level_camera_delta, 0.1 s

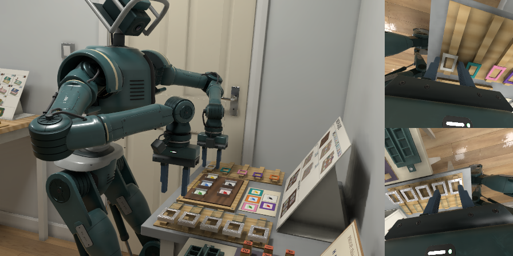R -24 372 910, -1 100 -1, -96 0 29, 43. L 101 456 1389, 1 100 0, 95 -1 -30, 43. Base. Camera 1282, 1 22 98, 100 -6 0

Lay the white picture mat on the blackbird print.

R500500500 L500500500500500500485
